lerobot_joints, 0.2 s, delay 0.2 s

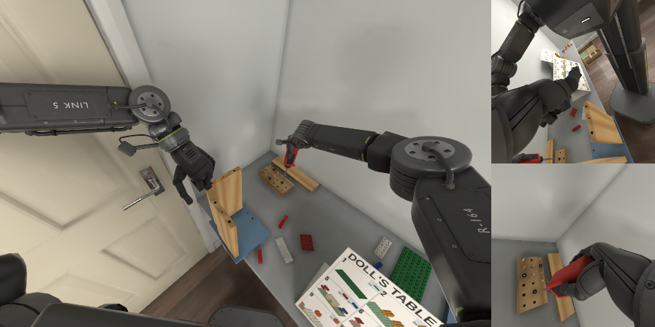R joints 88 17 -115 60 -114 42 -119, 697 -107 1013, 1 0 -100, 100 2 1, 36, tips 13 18 104, 17 67 106, 2 67 107, -12 65 103, -23 58 92. L joints 125 56 -125 121 -40 62 106, 365 149 1180, 1 0 -100, 47 88 1, 0, tips 62 -73 57, 17 -35 53, 3 -43 56, -8 -32 49, -17 -31 46. Torso joints 863. Base. Camera 135 11 1532, 68 8 -73, 12 -99 0
{"right_j1.pos": 87.8, "right_j2.pos": 17.3, "right_j3.pos": -114.7, "right_j4.pos": 59.7, "right_j5.pos": -113.8, "right_j6.pos": 42.1, "right_j7.pos": -119.2, "right_grip.pos": 45, "right_thumb_x.pos": 13.4, "right_thumb_y.pos": 18.2, "right_thumb_z.pos": 104.1, "right_index_x.pos": 17.5, "right_index_y.pos": 67.5, "right_index_z.pos": 106.2, "right_middle_x.pos": 2.5, "right_middle_y.pos": 66.5, "right_middle_z.pos": 106.9, "right_ring_x.pos": -11.6, "right_ring_y.pos": 65.0, "right_ring_z.pos": 103.3, "right_little_x.pos": -23.3, "right_little_y.pos": 58.3, "right_little_z.pos": 91.6, "left_j1.pos": 124.8, "left_j2.pos": 56.2, "left_j3.pos": -124.5, "left_j4.pos": 120.6, "left_j5.pos": -40.1, "left_j6.pos": 62.0, "left_j7.pos": 105.6, "left_grip.pos": 0, "left_thumb_x.pos": 62.0, "left_thumb_y.pos": -72.6, "left_thumb_z.pos": 57.3, "left_index_x.pos": 17.1, "left_index_y.pos": -35.3, "left_index_z.pos": 53.1, "left_middle_x.pos": 2.6, "left_middle_y.pos": -42.7, "left_middle_z.pos": 55.5, "left_ring_x.pos": -8.1, "left_ring_y.pos": -31.6, "left_ring_z.pos": 48.9, "left_little_x.pos": -17.2, "left_little_y.pos": -31.4, "left_little_z.pos": 45.6, "t1.pos": 862.5, "forward.pos": 0.0, "left.pos": 0.0, "turn_left.pos": 0.0}

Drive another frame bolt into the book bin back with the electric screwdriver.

{"right_j1.pos": 84.9, "right_j2.pos": 12.9, "right_j3.pos": -114.5, "right_j4.pos": 51.6, "right_j5.pos": -111.3, "right_j6.pos": 42.2, "right_j7.pos": -121.5, "right_grip.pos": 26, "right_thumb_x.pos": 14.0, "right_thumb_y.pos": 54.2, "right_thumb_z.pos": 88.1, "right_index_x.pos": 18.0, "right_index_y.pos": 56.3, "right_index_z.pos": 105.2, "right_middle_x.pos": 3.2, "right_middle_y.pos": 56.4, "right_middle_z.pos": 104.8, "right_ring_x.pos": -10.2, "right_ring_y.pos": 50.9, "right_ring_z.pos": 100.3, "right_little_x.pos": -23.2, "right_little_y.pos": 58.3, "right_little_z.pos": 91.6, "left_j1.pos": 125.0, "left_j2.pos": 56.7, "left_j3.pos": -124.6, "left_j4.pos": 121.7, "left_j5.pos": -40.4, "left_j6.pos": 61.7, "left_j7.pos": 106.1, "left_grip.pos": 0, "left_thumb_x.pos": 61.3, "left_thumb_y.pos": -71.6, "left_thumb_z.pos": 58.1, "left_index_x.pos": 17.1, "left_index_y.pos": -34.6, "left_index_z.pos": 53.7, "left_middle_x.pos": 2.7, "left_middle_y.pos": -42.8, "left_middle_z.pos": 55.5, "left_ring_x.pos": -8.6, "left_ring_y.pos": -32.1, "left_ring_z.pos": 48.7, "left_little_x.pos": -17.1, "left_little_y.pos": -31.4, "left_little_z.pos": 45.5, "t1.pos": 862.7, "forward.pos": 0.0, "left.pos": 0.0, "turn_left.pos": 0.0}
